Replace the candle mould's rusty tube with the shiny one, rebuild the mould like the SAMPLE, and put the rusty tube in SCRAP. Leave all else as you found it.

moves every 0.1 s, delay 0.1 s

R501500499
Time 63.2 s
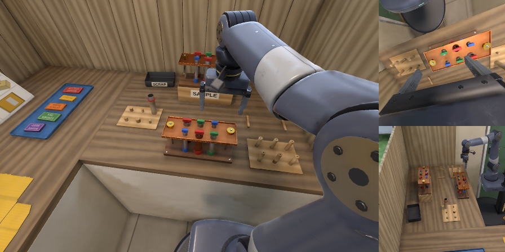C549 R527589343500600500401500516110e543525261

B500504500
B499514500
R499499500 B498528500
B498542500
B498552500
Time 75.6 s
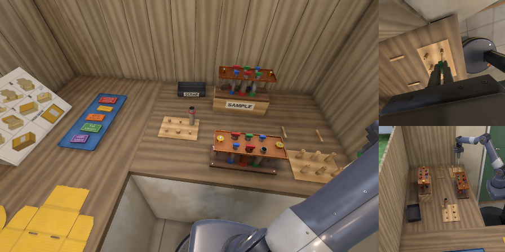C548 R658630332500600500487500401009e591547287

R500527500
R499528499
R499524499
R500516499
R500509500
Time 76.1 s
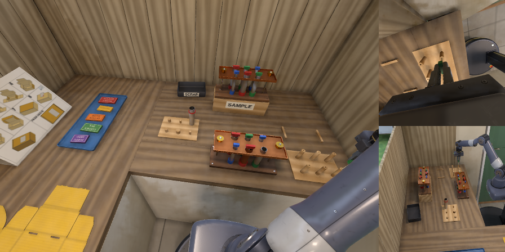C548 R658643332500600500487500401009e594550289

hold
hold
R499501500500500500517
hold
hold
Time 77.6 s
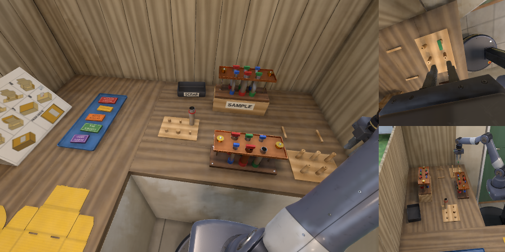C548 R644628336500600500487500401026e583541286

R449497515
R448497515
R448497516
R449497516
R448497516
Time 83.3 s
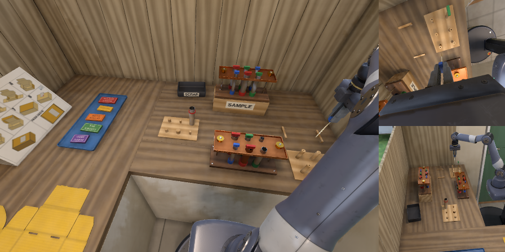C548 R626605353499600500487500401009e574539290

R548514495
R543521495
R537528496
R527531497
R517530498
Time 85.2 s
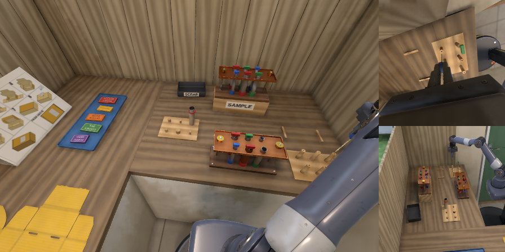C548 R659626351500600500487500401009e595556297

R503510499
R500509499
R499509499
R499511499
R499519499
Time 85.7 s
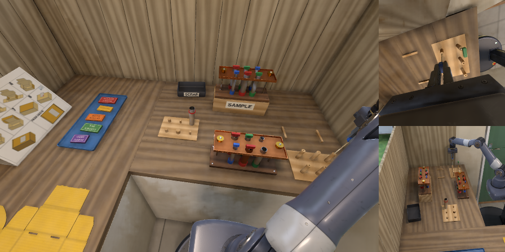C548 R660632351500600500487500401009e596558298

R499526499
R500527500
R500524500
R499517499
R499509499
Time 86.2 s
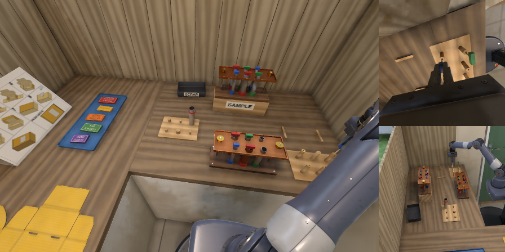C548 R662646350500600500486499401009e599563299

hold
hold
R500501500500500500517
hold
hold
R499499499
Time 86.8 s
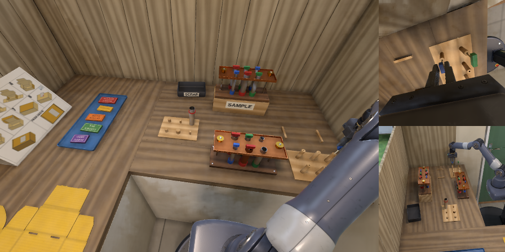C548 R660646351500600499487499401016e599562300

hold
hold
R499492499
R499480499
R494469500
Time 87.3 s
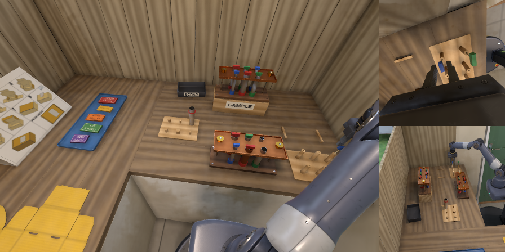C548 R662646350500600500486499401026e600563299

R485461501
R472465502
R459474503
R449485504
R445492504
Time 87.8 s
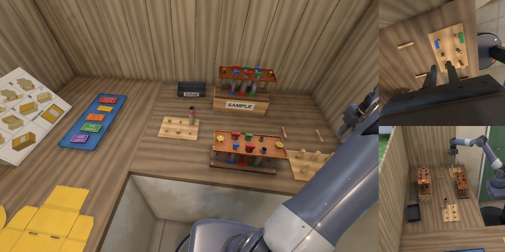C548 R648630352500600500486500401026e590552296

R445496504500500500500
R446497504
R445497504
R445497505
R446497505
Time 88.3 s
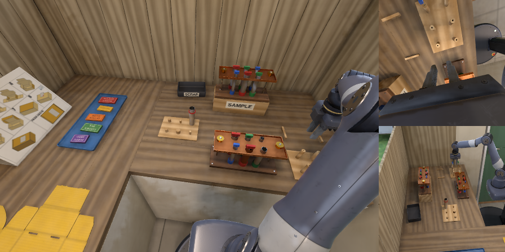C548 R616627354501600500487500401026e571538291

R446498504
R445498504
R445497504
R446497505
R446498505
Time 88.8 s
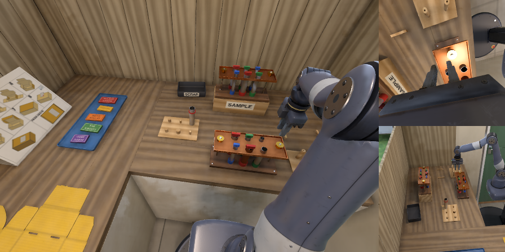C548 R590626356501600500487500401026e558532287

R448502504
R452508503
R463514503
R479519502
R491521500
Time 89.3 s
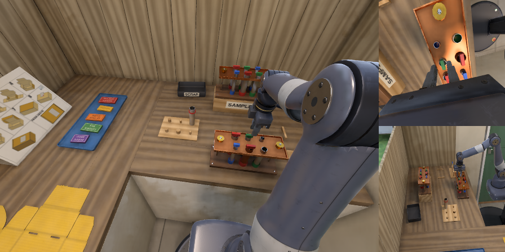C548 R563630359501600500487500401026e549531286

R497518499
R500512499
hold
hold
hold
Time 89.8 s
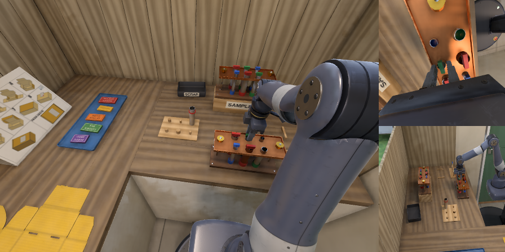C548 R561637359500600500487500401026e549532289

hold
hold
R502500500
hold
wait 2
R500499499500500500481
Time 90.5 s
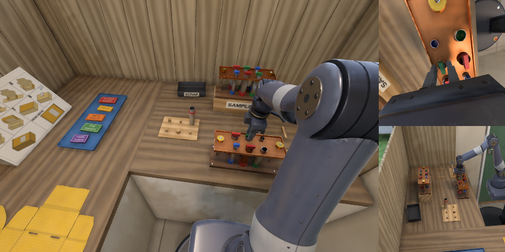C548 R562637359500600500487500401026e549532290

hold
hold
hold
hold
hold
R500494499
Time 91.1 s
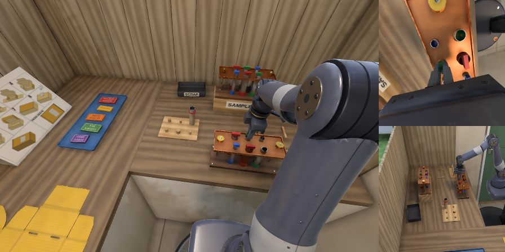C548 R562637359500600500487500401009e549532290

R500483499
R500469499
R500458499
R501452500
R501451500
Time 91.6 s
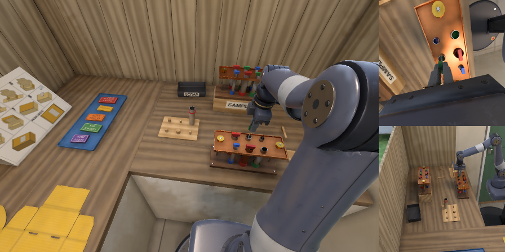C548 R562625359500600500487500401009e548530284

R500457499
R500468499
R500480500
hold
hold
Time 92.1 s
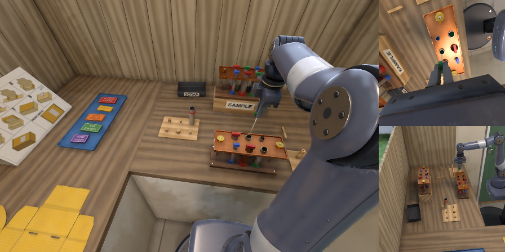C548 R562605359500600500487500401009e547528278

hold
hold
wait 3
R514499498
R529497496
R542496495
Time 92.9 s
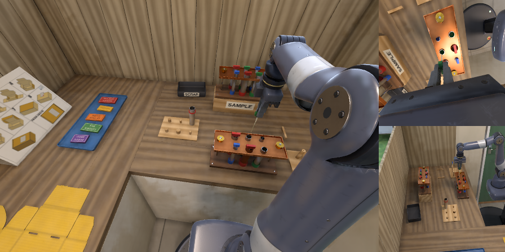C548 R564605359500600500487500401009e547528278

R550496495
R556498495
R557501495
R556502495
R556503494
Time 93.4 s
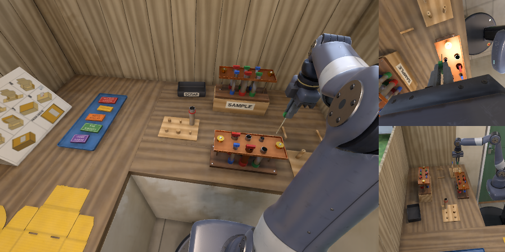C548 R590604357499600500487500401009e555530282

R555504494
R555505495
R555507495
R553511495
R550519495
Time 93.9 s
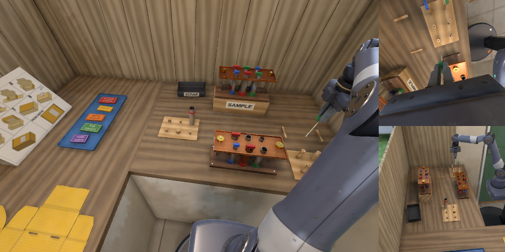C548 R620606355499600500487500401009e570536289

R545527495
R533532496
R523533497
R512527499
R505520499
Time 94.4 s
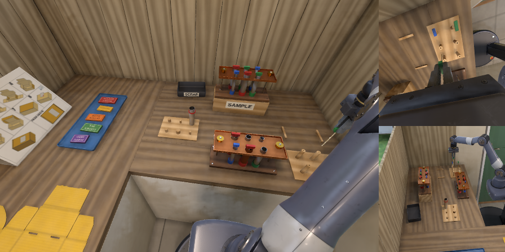C548 R642621353499600499486499401009e585548295

R501510499
hold
hold
hold
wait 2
R498498500
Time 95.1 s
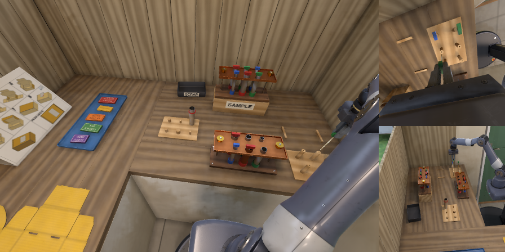C548 R643626353500600500487500401009e585547295

hold
R499499499
hold
hold
R502504499
R504509498
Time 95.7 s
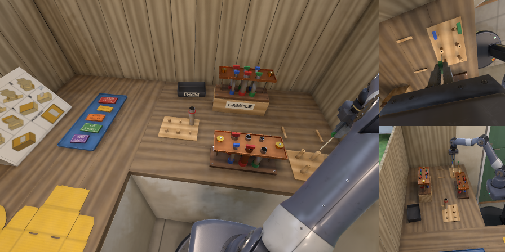C548 R643626353500600500487500401009e585547295

R503510498
R501508499
R500508499
R499511499
R499519499
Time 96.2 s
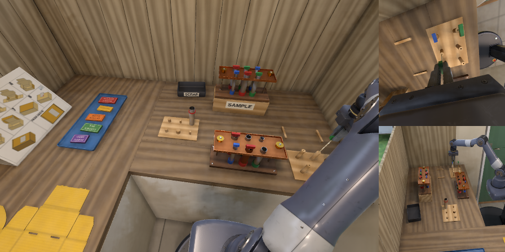C548 R644632353500600500487500401009e586548296

R499526500
R500528499
R500524499
R499517499
R499508500
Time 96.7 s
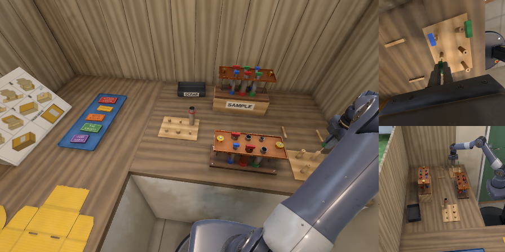C548 R644645353500600500487500401009e589552298

R499503499
hold
hold
R500501499500500500517
hold
hold
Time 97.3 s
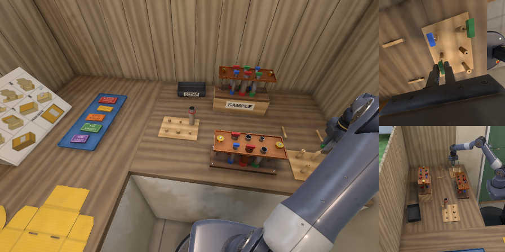C548 R644646353500600500487500401020e589552299

hold
R499492500
R499480500
R495469499
R486462498
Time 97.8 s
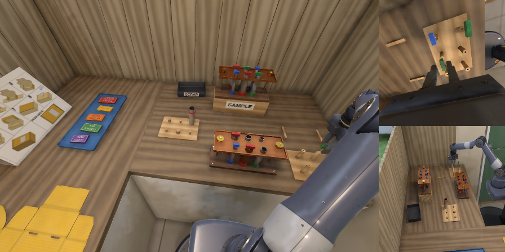C548 R644641353500600500487500401026e588551298

R473465497
R459474496
R451485495
R447491495
R448496495
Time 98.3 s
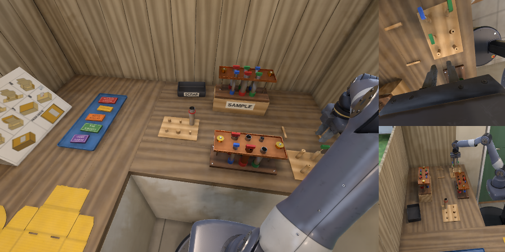C548 R625628351500600500487500401026e575540291

R446497495
R447497495
R447497495
R446497495
R447497496
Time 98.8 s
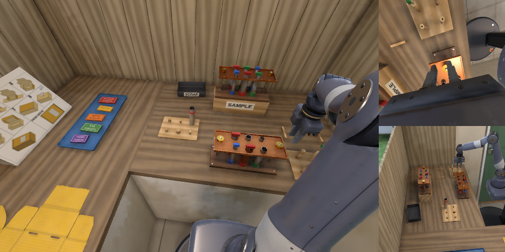C548 R596626348501600500487500401026e560531283

R447498496
R447498495
R449502495
R455508496
R466514497
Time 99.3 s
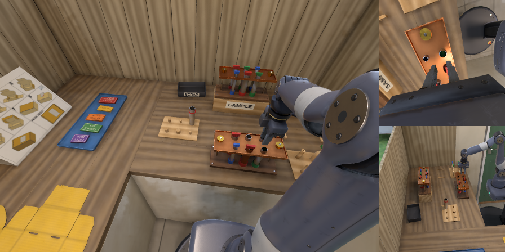C548 R568626346501600500487500401026e549527275

R479519498
R492520499
R498518500
R500512500
hold
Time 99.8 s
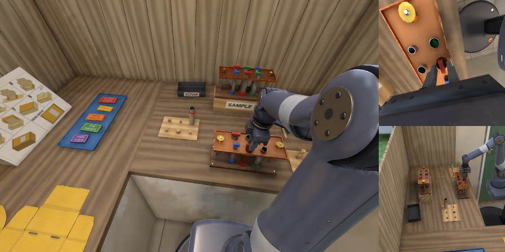C548 R560636345500600500487500401026e547528278

hold
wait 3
R501500500
hold
hold
hold
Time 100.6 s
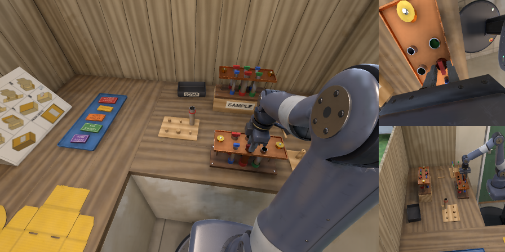C548 R560637345500600500487500401026e547528279

R501500499500500500481
hold
hold
hold
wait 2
R500493500
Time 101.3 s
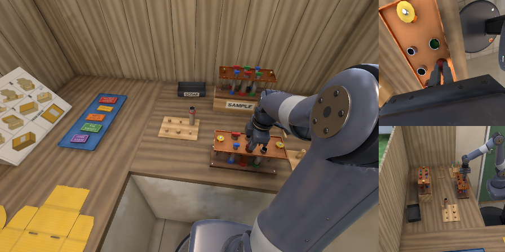C548 R560637345500600500487500401009e547528279

R500482500
R500470499
R500459499
R500453499
R500451500
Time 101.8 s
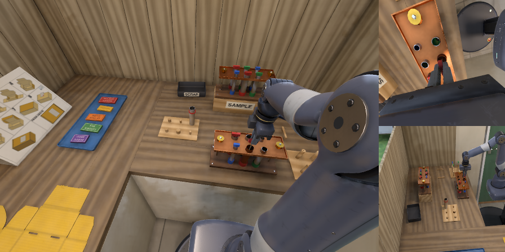C548 R560625345500600500487500401009e546526272

R500458500500500500500
R501467500
R501481499
R500491499
hold
